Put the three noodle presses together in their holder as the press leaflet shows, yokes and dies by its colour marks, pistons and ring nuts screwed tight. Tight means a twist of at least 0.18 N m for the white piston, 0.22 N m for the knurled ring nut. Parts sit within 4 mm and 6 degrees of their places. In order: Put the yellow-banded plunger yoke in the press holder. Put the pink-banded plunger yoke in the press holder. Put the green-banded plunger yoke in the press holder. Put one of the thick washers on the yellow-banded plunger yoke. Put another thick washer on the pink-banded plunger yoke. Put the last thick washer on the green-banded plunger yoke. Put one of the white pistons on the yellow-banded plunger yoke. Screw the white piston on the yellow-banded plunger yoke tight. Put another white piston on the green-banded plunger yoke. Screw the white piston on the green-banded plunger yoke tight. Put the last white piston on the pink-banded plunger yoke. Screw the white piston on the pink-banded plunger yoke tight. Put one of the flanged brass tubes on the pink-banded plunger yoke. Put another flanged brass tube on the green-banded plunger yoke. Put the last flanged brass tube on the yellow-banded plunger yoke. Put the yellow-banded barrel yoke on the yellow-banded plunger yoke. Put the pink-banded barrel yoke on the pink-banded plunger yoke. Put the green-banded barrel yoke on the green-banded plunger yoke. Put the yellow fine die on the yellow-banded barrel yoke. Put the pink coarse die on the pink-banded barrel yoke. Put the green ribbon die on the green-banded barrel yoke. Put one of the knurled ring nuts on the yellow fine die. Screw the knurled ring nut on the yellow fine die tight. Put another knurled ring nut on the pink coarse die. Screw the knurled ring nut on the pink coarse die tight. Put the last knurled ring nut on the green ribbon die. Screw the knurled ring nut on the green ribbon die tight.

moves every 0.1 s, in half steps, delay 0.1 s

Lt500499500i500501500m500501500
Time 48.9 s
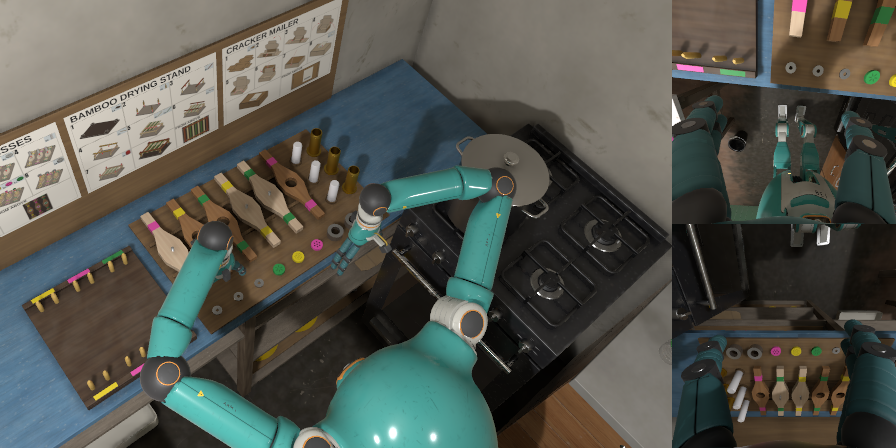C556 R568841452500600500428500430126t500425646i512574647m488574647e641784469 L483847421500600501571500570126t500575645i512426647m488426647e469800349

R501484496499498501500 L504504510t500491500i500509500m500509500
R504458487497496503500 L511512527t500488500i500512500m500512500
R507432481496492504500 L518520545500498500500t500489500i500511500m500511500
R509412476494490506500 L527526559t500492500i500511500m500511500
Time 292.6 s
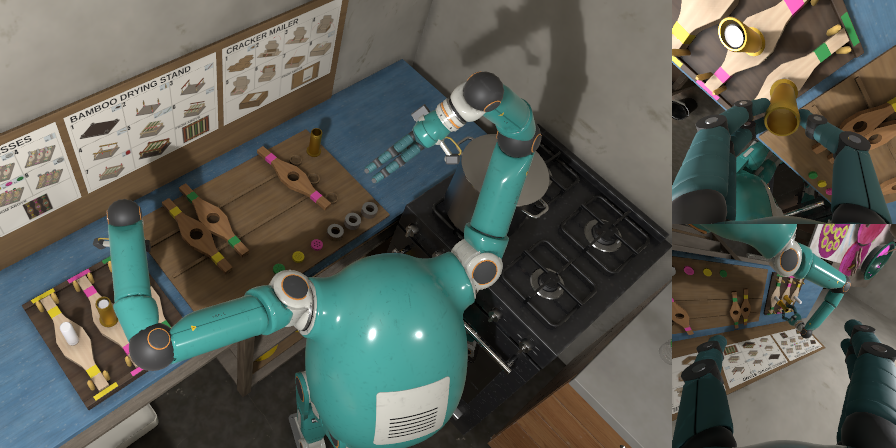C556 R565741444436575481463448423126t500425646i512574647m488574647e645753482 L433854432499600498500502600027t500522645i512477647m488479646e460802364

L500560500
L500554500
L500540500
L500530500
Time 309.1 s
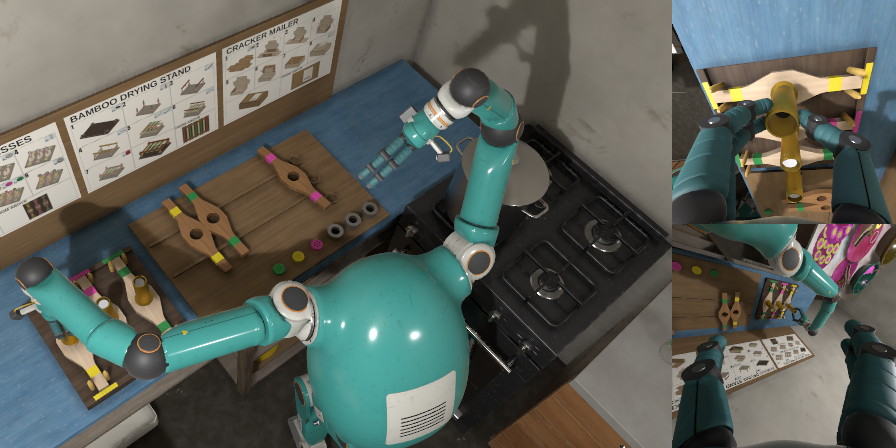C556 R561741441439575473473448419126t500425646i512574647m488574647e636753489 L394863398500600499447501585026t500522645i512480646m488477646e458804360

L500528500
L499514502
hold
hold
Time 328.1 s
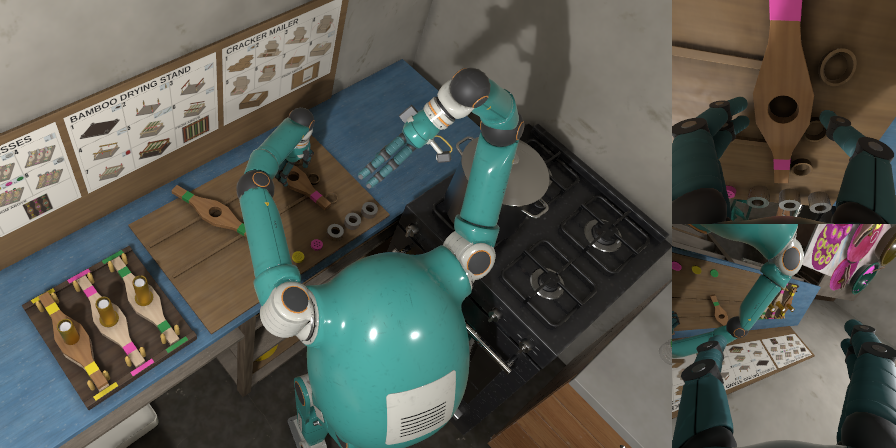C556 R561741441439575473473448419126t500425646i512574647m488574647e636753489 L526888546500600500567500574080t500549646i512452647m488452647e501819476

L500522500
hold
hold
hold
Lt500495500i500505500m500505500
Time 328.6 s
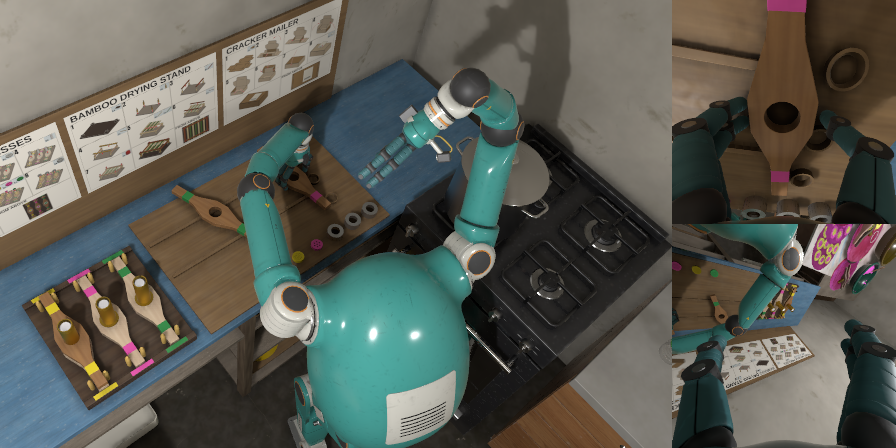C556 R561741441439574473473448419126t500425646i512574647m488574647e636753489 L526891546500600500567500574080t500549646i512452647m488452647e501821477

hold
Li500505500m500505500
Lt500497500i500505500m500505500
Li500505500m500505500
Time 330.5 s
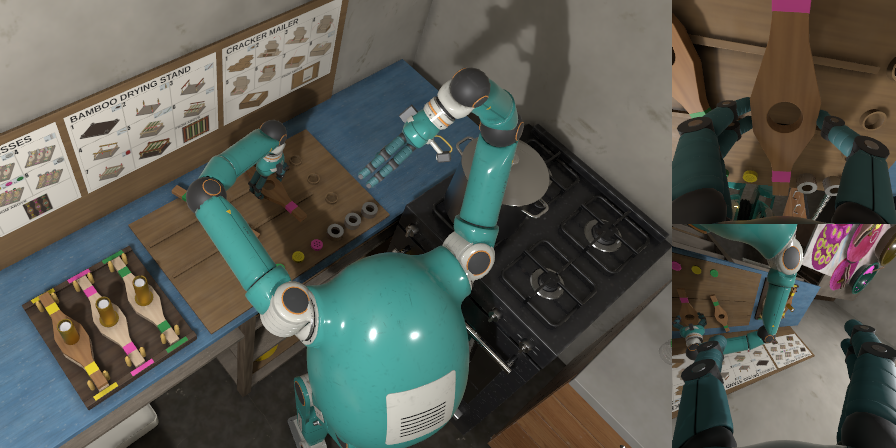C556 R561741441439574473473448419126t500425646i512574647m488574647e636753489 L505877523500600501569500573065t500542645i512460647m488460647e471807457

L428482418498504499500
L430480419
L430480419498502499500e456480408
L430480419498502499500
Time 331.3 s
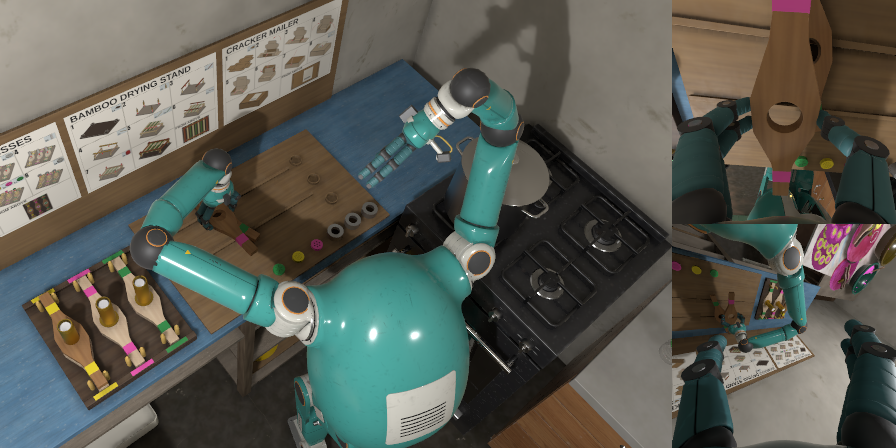C556 R561741441439574473473448419126t500425646i512574647m488574647e636753489 L474869487500600500571500570065t500542645i512460647m488460647e450801417

L432480420500504500500
L428480418
L427480420
L431480421497502501500
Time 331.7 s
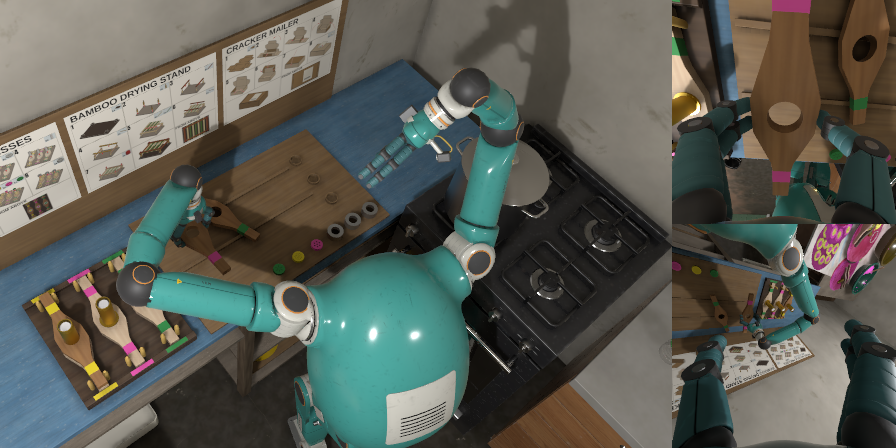C556 R561741441439574473473448419126t500425646i512574647m488574647e636753489 L458865468500600501573499569065t500542645i512460647m488460647e448801395

L431480421
L429480421500502500500
L427484420500502500500
L428488418500502500500e521512435
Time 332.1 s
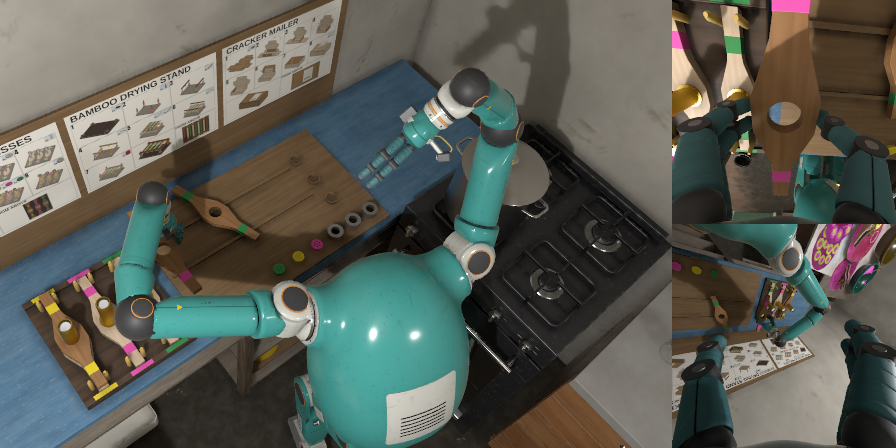C556 R561741441439574473473448419126t500425646i512574647m488574647e636753489 L442860451500600500574500568065t500542645i512460647m488460647e451802377

L430490419500502500500
L429492421499502502500
L428492418499502502500
L431492421
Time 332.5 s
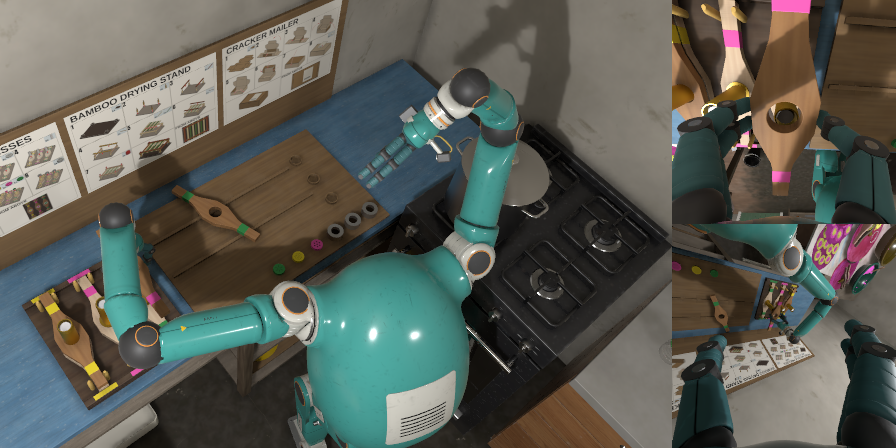C556 R561741441439574473473448419126t500425646i512574647m488574647e636753489 L426858432500600500575500567065t500542645i512460647m488460647e455804364

L441500432498502499500
L461514453
L478516476499502502500
hold
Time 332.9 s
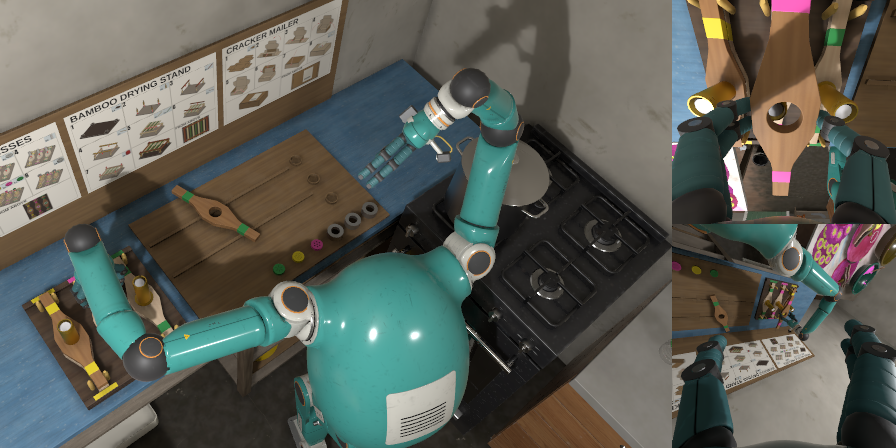C556 R561741441439574473473448419126t500425646i512574647m488574647e636753489 L414859418501600500576499565065t500542645i512460647m488460647e458804359

hold
hold
L505508493e505508489
L509518484501498503500
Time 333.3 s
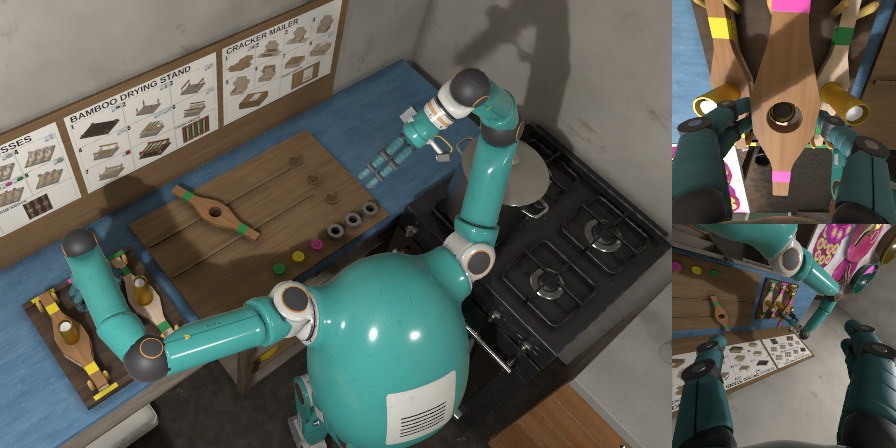C556 R561741441439574473473448419126t500425646i512574647m488574647e636753489 L413860417500600500576500565065t500542645i512460647m488460647e459804359

L507520488
L504520495500500500500
L500522500
L500524500
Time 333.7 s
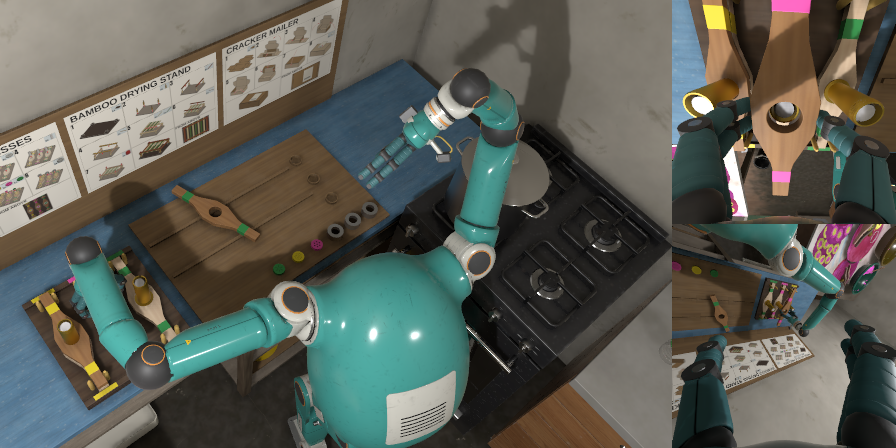C556 R561741441439575473473448419126t500425646i512574647m488574647e636753489 L414864414499600500576501566065t500542645i512460647m488460647e460805356

L502528501
L502536501
L500548500
L500554500e495506507
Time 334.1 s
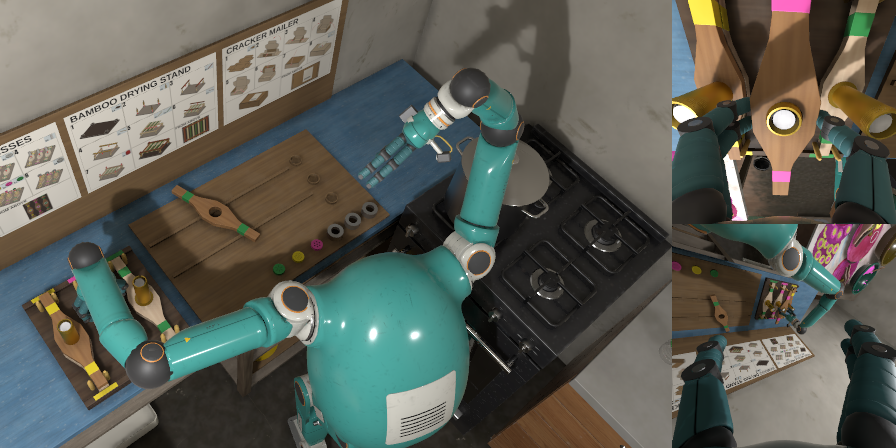C556 R561741441439575473473448419126t500425646i512574647m488574647e636753489 L414871415499600500576501565065t500542645i512460647m488460647e460805356

L500550500e496506505
L500540500e495504507
L500534500
L500532500
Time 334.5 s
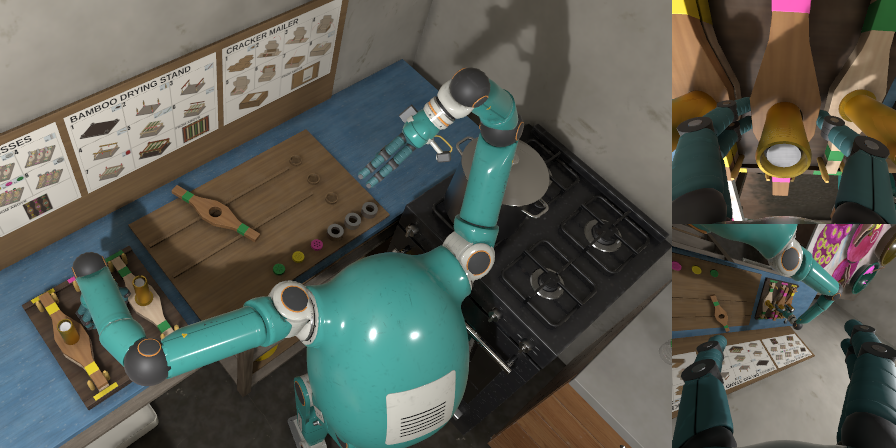C556 R561741441439574473473448419126t500425646i512574647m488574647e636753488 L414882415499600500576500565065t500542645i512460647m488460647e459806358

L500520500
hold
hold
Lt500486498i500512498m500512498
Lt500495500i500504500m500504500
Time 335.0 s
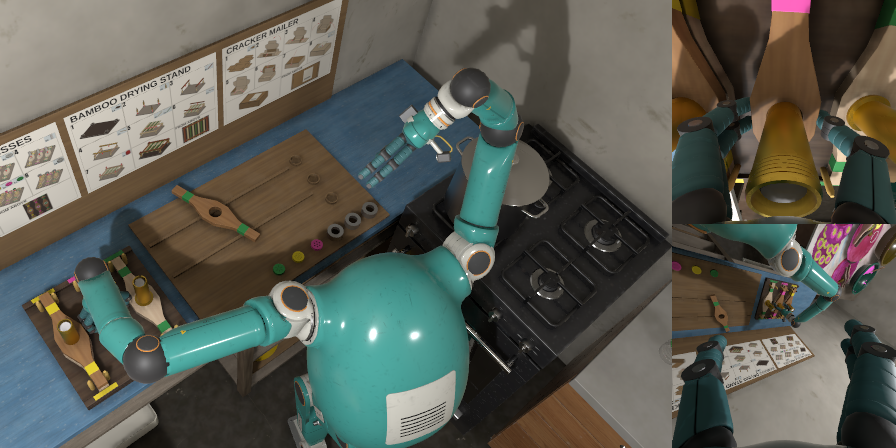C556 R561741441439575473473448419126t500425646i512574647m488574647e636753488 L414886415499600500576501565066t500543645i512460647m488460647e458806359

Lt500501500i500499500m500499500
Lt500502500i500498500m500498500
Lt500503500i500497500m500497500
Lt500504500i500496500m500496500
Lt500505500i500494500m500494500
hold
Lt500502500
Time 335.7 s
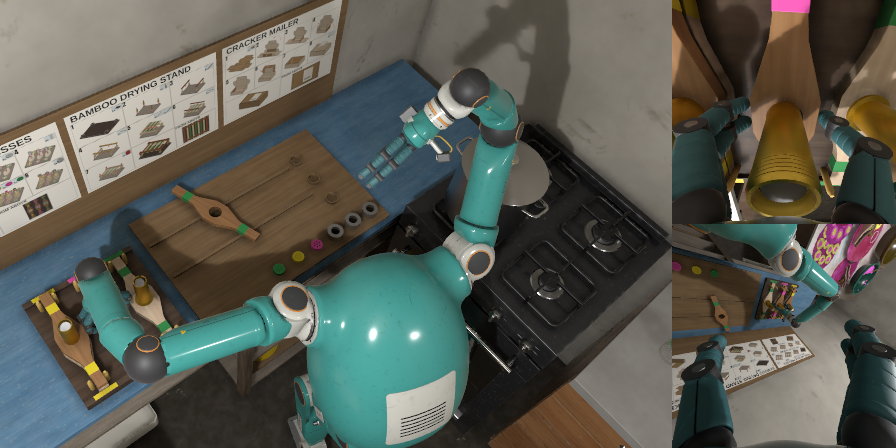C556 R561741441439575473473448419126t500425646i512574647m488574647e636753489 L414886415499600500576501565078t500548645i512454647m488454647e458806359

hold
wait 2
L500496500
L500474500
L500450500
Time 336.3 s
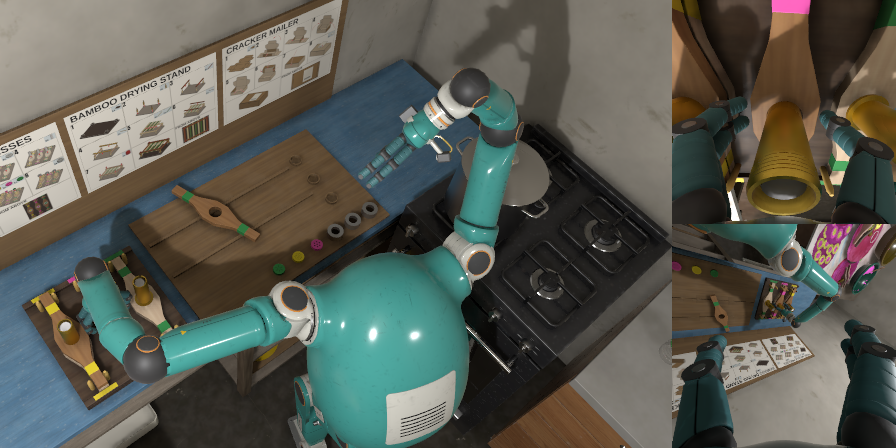C556 R561741441439575473473448419126t500425646i512574647m488574647e636753489 L414885415499600500576501565080t500549646i512452647m488452647e458806359

L499430502
L500420504e503504493
L505416509
L512420522
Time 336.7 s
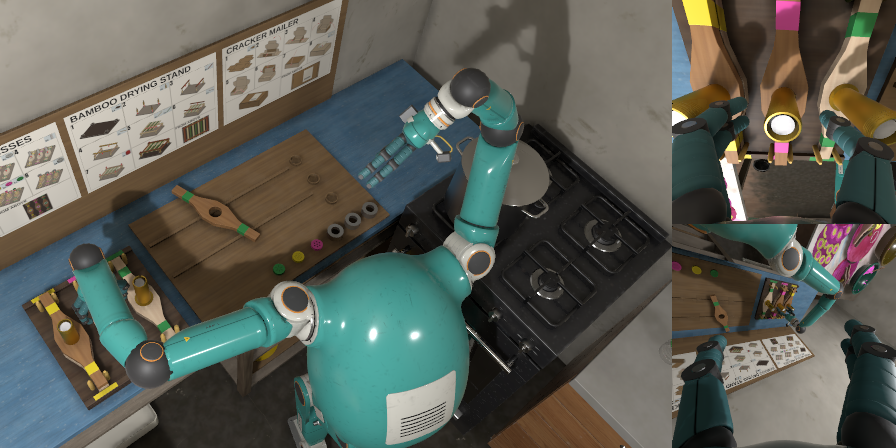C556 R561741441439575473473448419126t500425646i512574647m488574647e636753488 L414869415499600501576500565080t500549646i512452647m488452647e460805356

L531448550
L548480576498498499500
L554498589
L556502590
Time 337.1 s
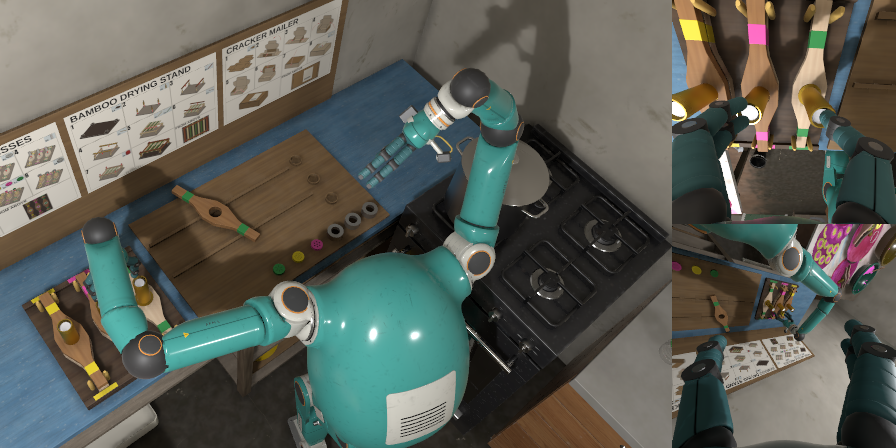C556 R561741441439575473473448419126t500425646i512574647m488574647e636753489 L422860428499600500575501566080t500549646i512452647m488452647e457804361

L556500590501498498500
L555500588
L556506588
L554512589500498500500
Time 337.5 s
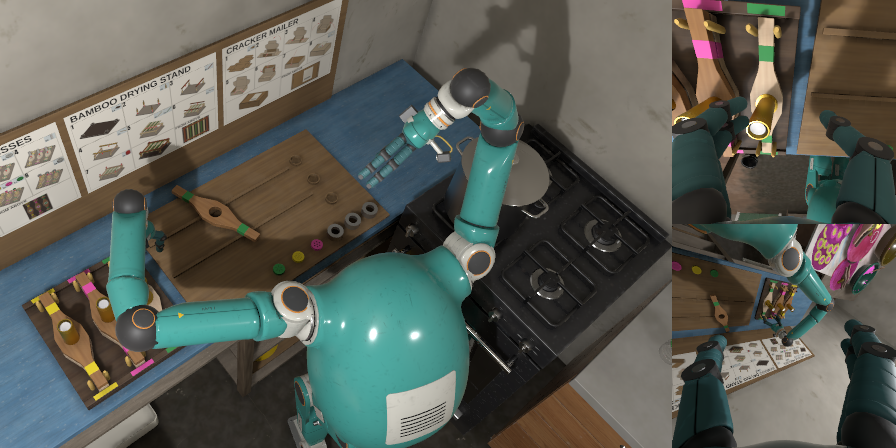C556 R561741441439575473473448419126t500425646i512574647m488574647e636753489 L434860447499600500574500567080t500549646i512452647m488452647e452802373

L554516589
L553520587e489494580
L553522585
L553520585502498501500
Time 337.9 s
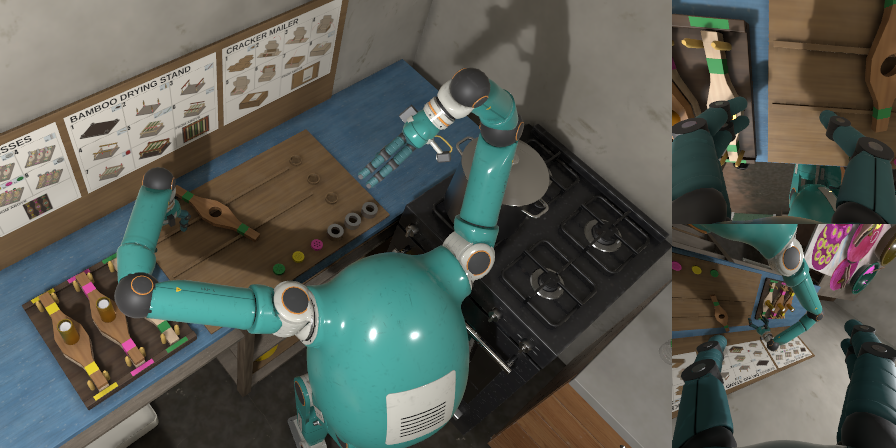C556 R561741441439575473472448419126t500425646i512574647m488574647e636753489 L446864467499600499574501567080t500549646i512452647m488452647e448802391

L553524585
L553524587
L553524587501498498500
L553524585
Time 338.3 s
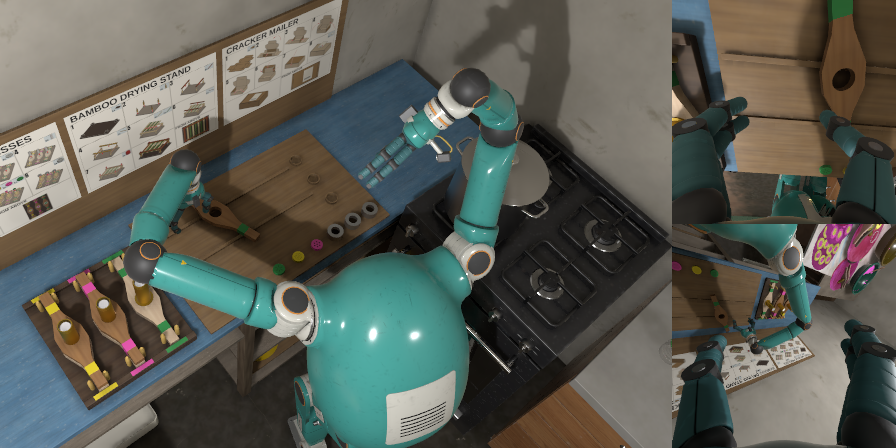C556 R561741441439575473472449419126t500425646i512574647m488574647e636753488 L458869486500600500573501568080t500549646i512452647m488452647e448802411

L552522584
L548524578
L537528557
L523528533
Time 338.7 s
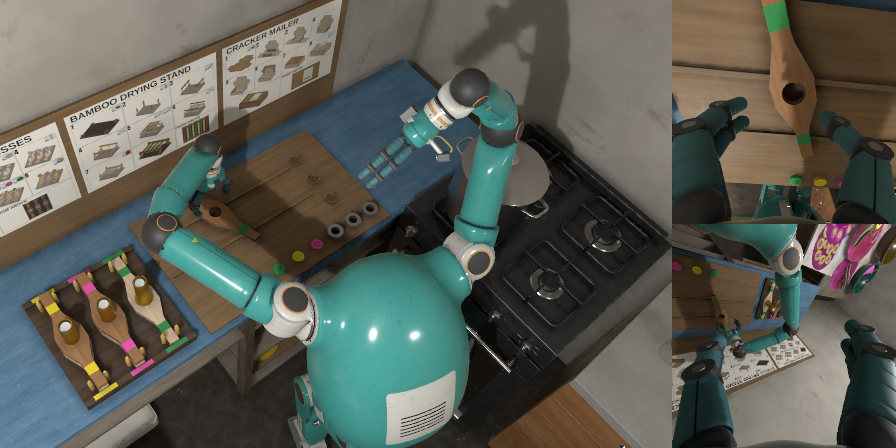C556 R561741441439575473472448419126t500425646i512574647m488574647e636753488 L469874504500600500573500569080t500549646i512452647m488452647e453805431

L509518515502498501500
hold
L500500500
hold
hold
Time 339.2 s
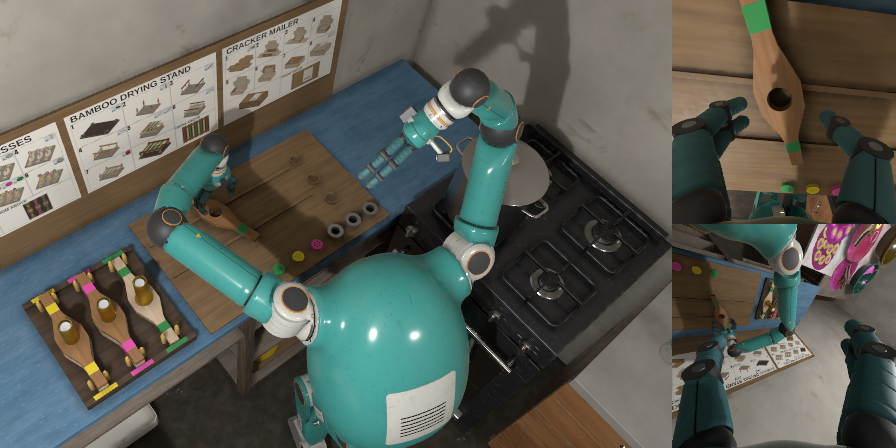C556 R561741441439575473473448419126t500425646i512574647m488574647e636753488 L471877507500600500572500569080t500549646i512452647m488452647e455807436

L498506499500492500500e502492501
L496514498500484500500e502496501
L498522499500476500500
L498530495500470500500
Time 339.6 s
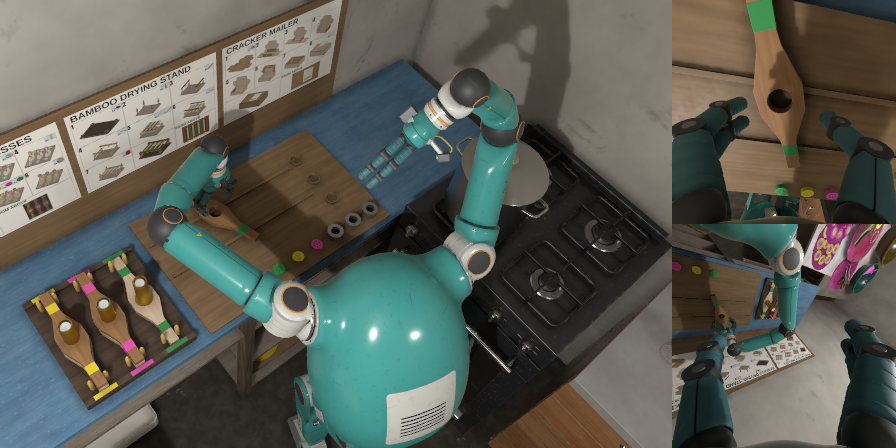C556 R561741441439575473473448419126t500425646i512574647m488574647e636753489 L471879507500600500566500575080t500549646i512452647m488452647e455806436

L497530497500472500500
L499532497500478500500
L501536498500488500500
L500534500
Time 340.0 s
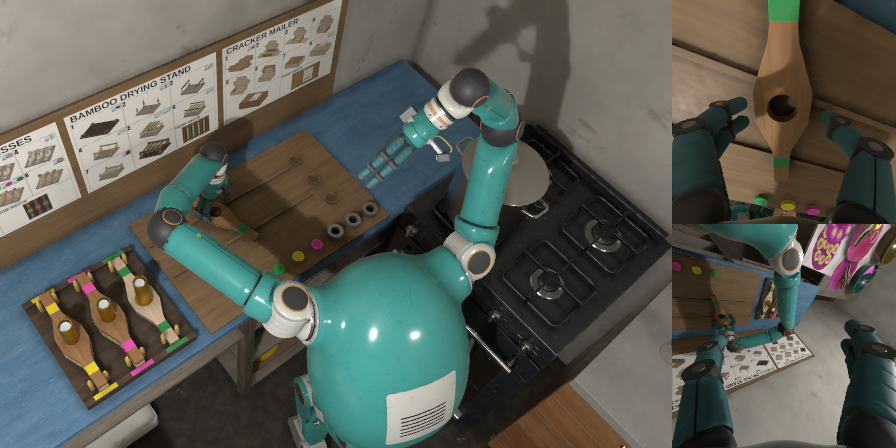C556 R561741441439575473473448419126t500425646i512574647m488574647e636753489 L470887506500600500551500586080t500549646i512452647m488452647e455809436

L500520500
hold
L498500499
hold
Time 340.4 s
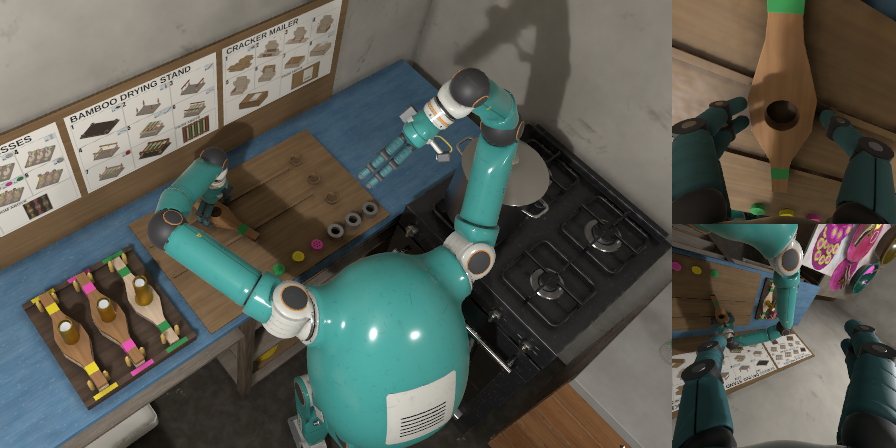C556 R561741441439575473473448419126t500425646i512574647m488574647e636753489 L470890506500600500550500587080t500549646i512452647m488452647e455811437

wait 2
Lt500494500i500505500m500505500
hold
Li500505500m500505500
Li500505500m500505500
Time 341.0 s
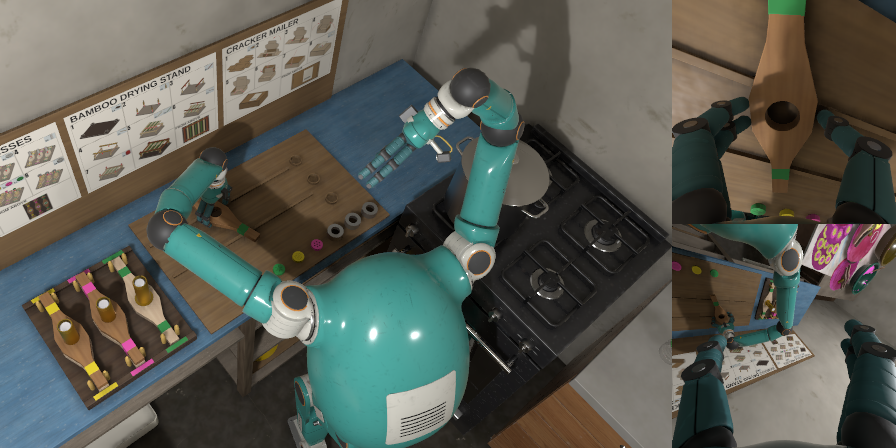C556 R561741441439575473473448419126t500425646i512574647m488574647e636753489 L470890506500600500550500587073t500545646i512455647m488455647e455811437

Lt500496500i500505500m500505500
Lt500496500i500505500m500505500
Lt500497500i500502500m500502500
Lt500490499i500507499m500507499
Lt500483498i500512499m500512499
Lt500481497i500514498m500514498
L501486498t500481497i500516498m500516498
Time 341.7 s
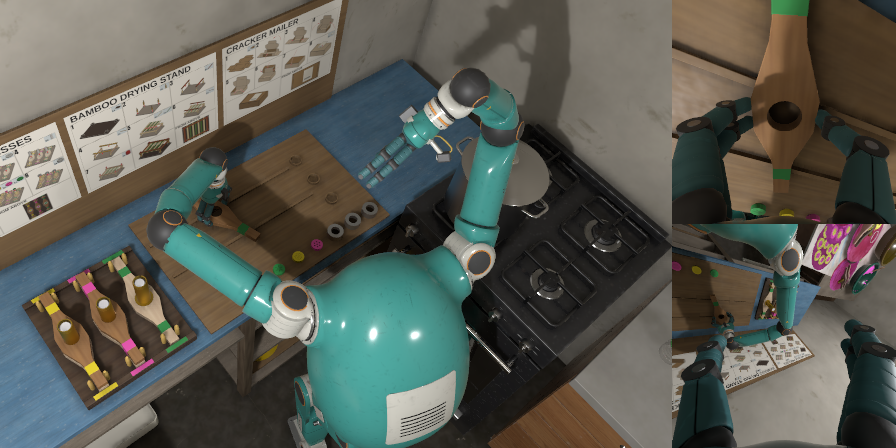C556 R561741441439575473473448419126t500425646i512574647m488574647e636753489 L470890506500600500550500587066t500542646i512459647m488460647e455811437

L498462495
L488446478500502500500t500481497
L472448447500506500500
L458452424500510500500
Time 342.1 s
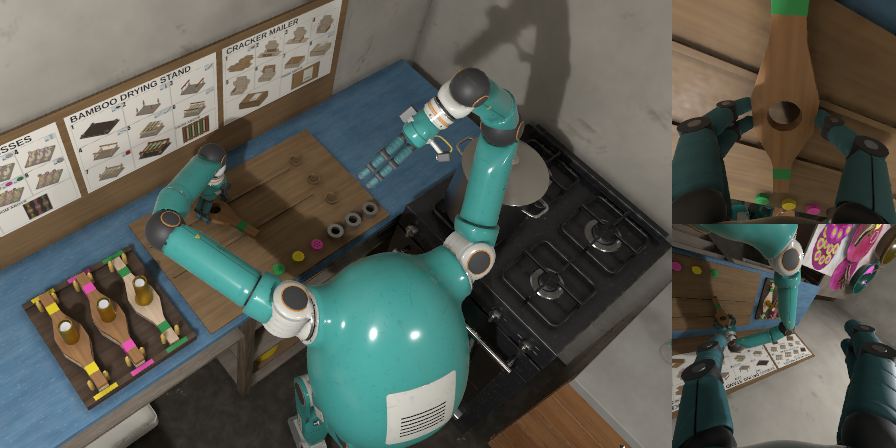C556 R561741441439574473473448419126t500425646i512574647m488574647e636753489 L469883504500600500551500586065t500542645i512460647m488460647e454808433

L454460414498512499500
L453464411498512499500
L452464413500512500500
L453462411500512500500
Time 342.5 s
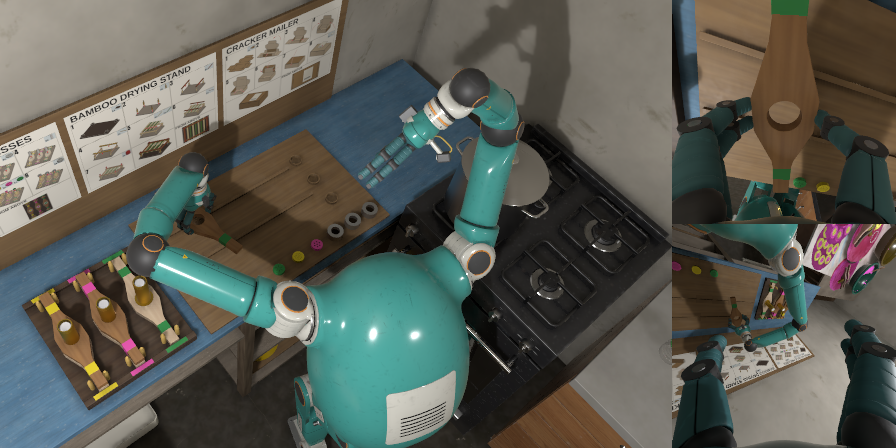C556 R561741441439574473473448419126t500425646i512574647m488574647e636753489 L459874486500600500558500582065t500542645i512460647m488460647e448804413

L453464411498512499500
L452464413498512499500
L452464413498512499500
L452466413500512500500
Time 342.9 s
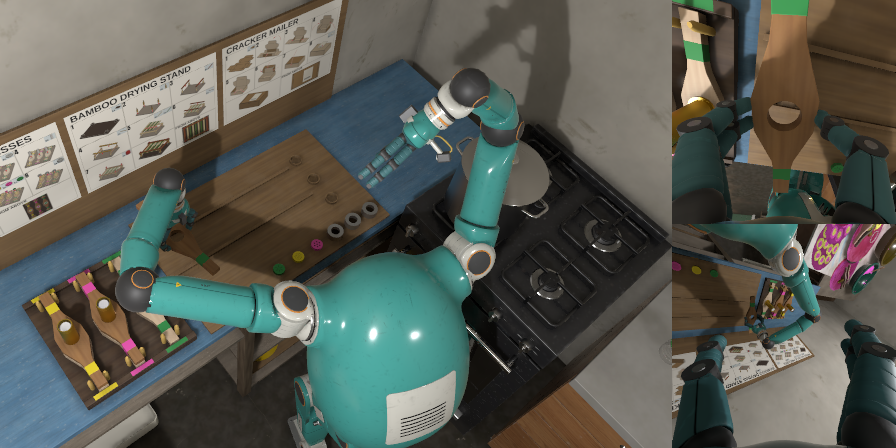C556 R561741441439574473473448419126t500425646i512574647m488574647e636753489 L448866466500600500565500576065t500541645i512460647m488460647e448802392

L452466413500512500500
L453468411498512499500e521508424
L450474412498512499500
L459488427500510500500
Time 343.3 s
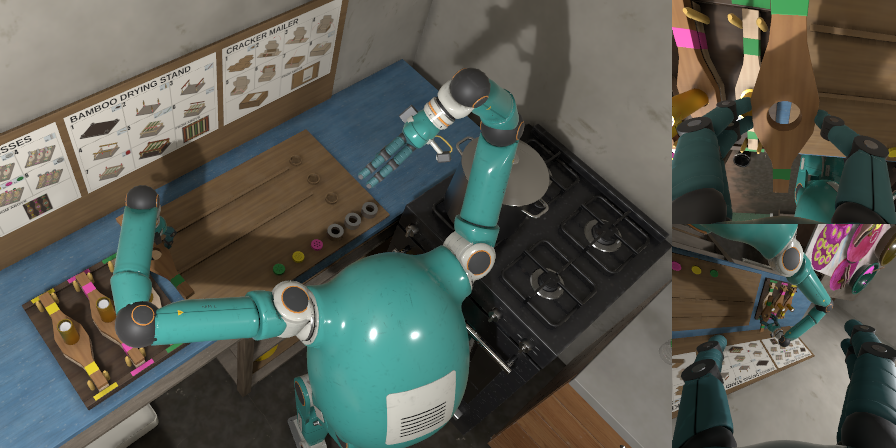C556 R561741441439574473473448419126t500425646i512574647m488574647e636753489 L438859446500600500572500569065t500541645i512460647m488460647e452802373

L470504446500508500500
L484510472
L494506489
L499500497497500501500
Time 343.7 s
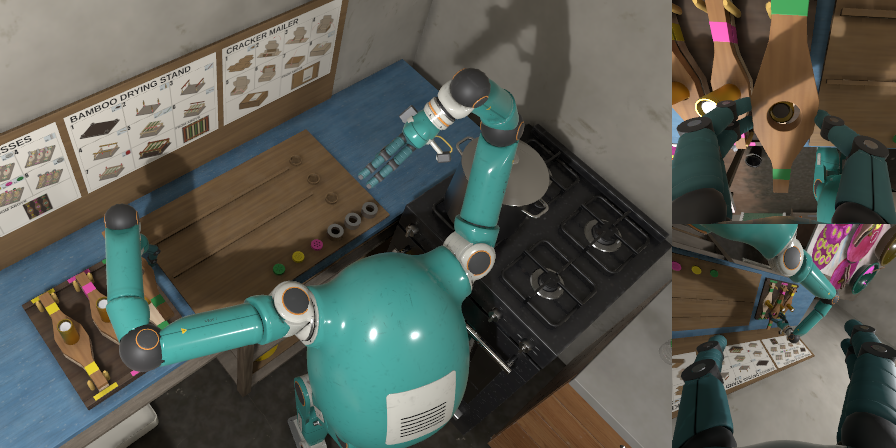C556 R561741441439574473473448419126t500425646i512574647m488574647e636753489 L431858434500600501576499565065t500541645i512460647m488460647e456804364

hold
hold
L504504495
L508510490
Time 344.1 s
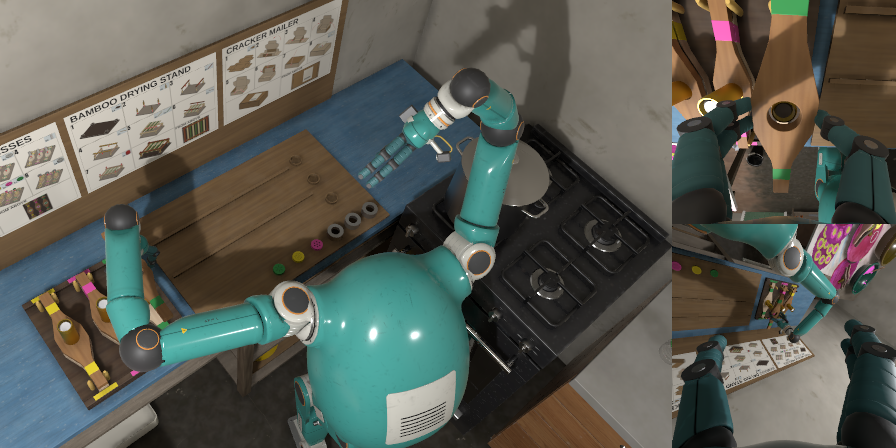C556 R561741441439575473473448419126t500425646i512574647m488574647e636753489 L431858433500600500576500565065t500541645i512460647m488460647e456804364

L509512489
L508510490
L504514495
L501520498
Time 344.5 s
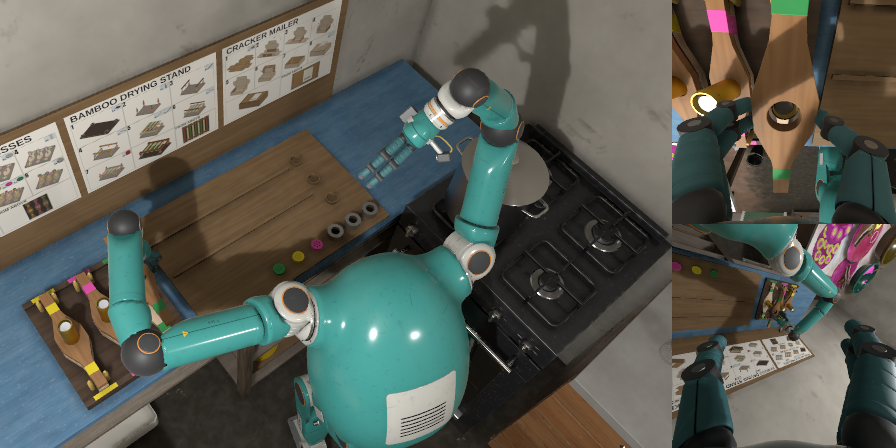C556 R561741441439575473473448419126t500425646i512574647m488574647e636753489 L432861431500600500576501565065t500541645i512460647m488460647e457804362

L501524498
L501524498
L500528500
L500536500
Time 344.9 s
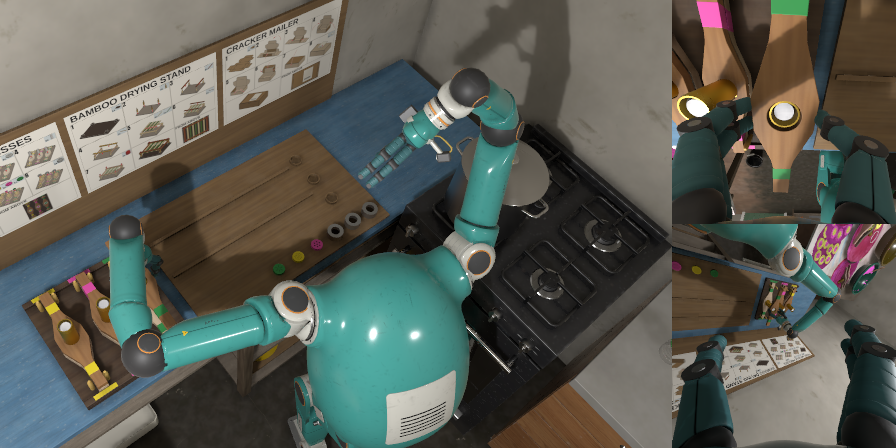C556 R561741441439575473473448419126t500425646i512574647m488574647e636753489 L433866431500600499576501565065t500541645i512460647m488460647e457804361

L500548500e497506501
L500554500
L499550502503500499500
L499542502
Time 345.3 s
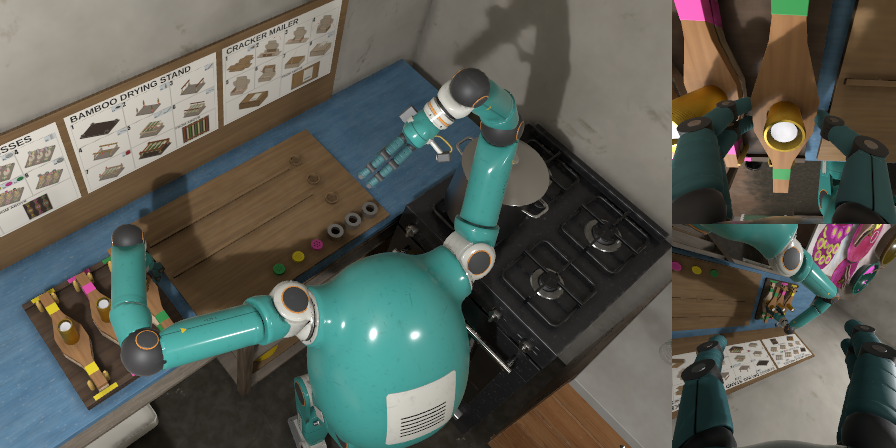C556 R561741441439575473473448419126t500425646i512574647m488574647e636753489 L432876431500600499576501565065t500541645i512460647m488460647e456805362

L500536500
L500530500
L500518500
hold
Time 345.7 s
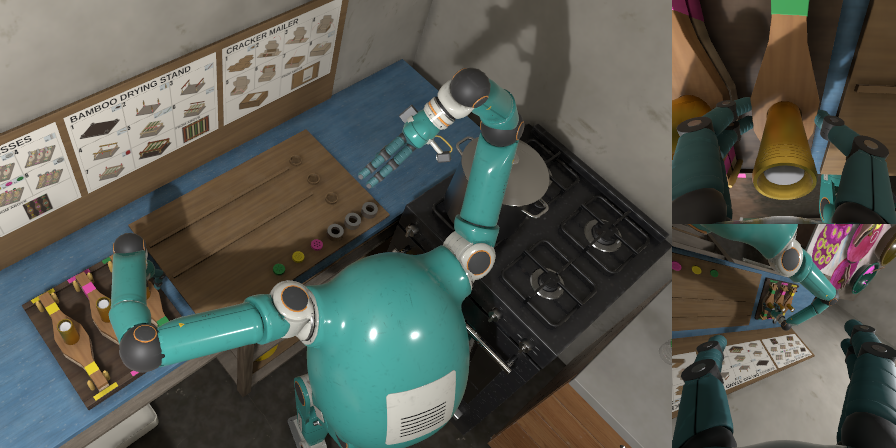C556 R561741441439575473473448419126t500425646i512574647m488574647e636753489 L432884431500600500576500565065t500541645i512460647m488460647e455804364

hold
Lt500486498i500512499m500512499
Lt500495500i500504500m500504500
Lt500501500i500499500m500499500
Lt500502500i500498500m500498500
Lt500503500i500497500m500497500
Lt500503500i500497500m500497500
hold
Lt500501500
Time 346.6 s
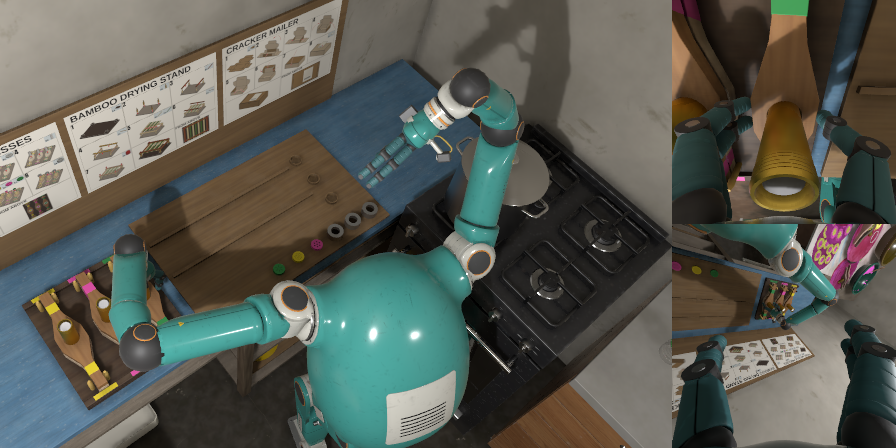C556 R561741441439575473473448419126t500425646i512574647m488574647e636753489 L432885431500600500576500565073t500546646i512456647m488456647e455804364

Lm500499500
hold
L500498500
L500482500
L500466500
L500462500
L500466500
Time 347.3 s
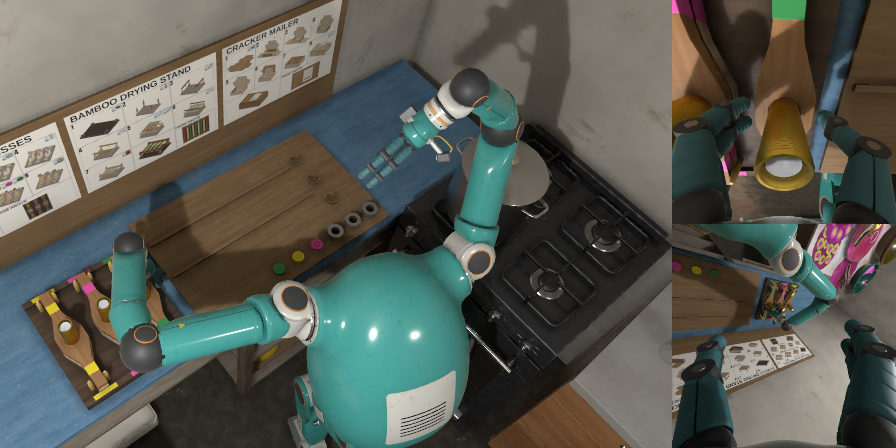C556 R561741441439575473473448419126t500425646i512574647m488574647e636753489 L432881431500600501576500565074t500546646i512455647m488455647e456804363

L500480500
hold
hold
hold
hold
